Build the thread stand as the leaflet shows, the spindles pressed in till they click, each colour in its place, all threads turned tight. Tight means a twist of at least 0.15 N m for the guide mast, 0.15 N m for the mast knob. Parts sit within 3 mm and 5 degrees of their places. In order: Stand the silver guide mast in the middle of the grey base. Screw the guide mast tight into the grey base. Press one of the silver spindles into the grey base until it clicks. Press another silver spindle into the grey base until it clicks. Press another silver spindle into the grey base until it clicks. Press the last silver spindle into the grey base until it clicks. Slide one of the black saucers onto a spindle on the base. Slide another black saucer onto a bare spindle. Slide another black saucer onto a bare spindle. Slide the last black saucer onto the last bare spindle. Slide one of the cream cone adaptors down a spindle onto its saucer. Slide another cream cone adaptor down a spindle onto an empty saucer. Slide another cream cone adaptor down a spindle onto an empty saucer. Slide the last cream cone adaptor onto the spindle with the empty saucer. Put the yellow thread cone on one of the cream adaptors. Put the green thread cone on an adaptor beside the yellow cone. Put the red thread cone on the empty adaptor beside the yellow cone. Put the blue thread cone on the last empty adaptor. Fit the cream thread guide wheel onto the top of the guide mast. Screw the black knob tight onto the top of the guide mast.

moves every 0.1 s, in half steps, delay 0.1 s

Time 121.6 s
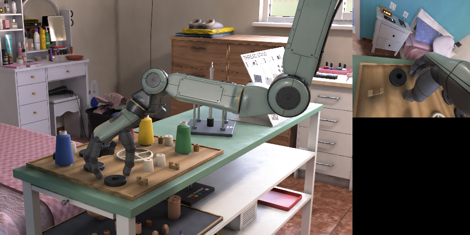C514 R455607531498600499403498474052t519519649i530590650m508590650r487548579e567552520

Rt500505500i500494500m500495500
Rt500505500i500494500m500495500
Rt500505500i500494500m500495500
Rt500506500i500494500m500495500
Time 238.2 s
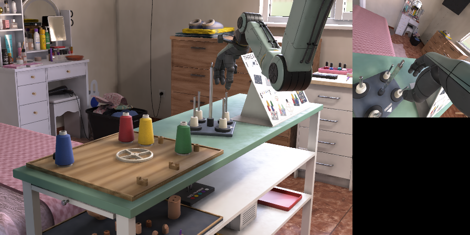C514 R542564665490599504474493596058t519518648i531595650m508595650r487549579e576544558

R492396482502500510500
R482398474502500510500
R464406464502500510500
R447422455500500508500
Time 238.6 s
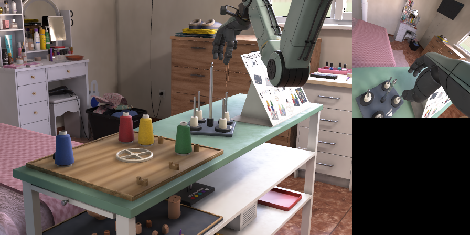C514 R538542660482598507475489596058t519518648i531595650m508595650r487549579e574542561

R431448445498500506500
R423476435496502502500
R419506429494504498500
R419524431494504496500
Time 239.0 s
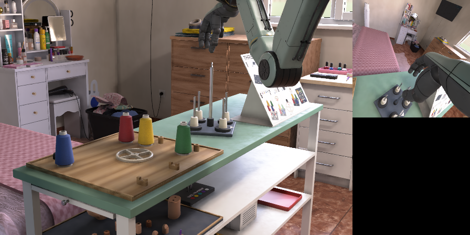C514 R521536646480598506477490597058t519518648i531595650m508595650r487549579e567543557

R423536431496504494500
R425544433496504492500
R427548433496504490500
R429552435496504490500
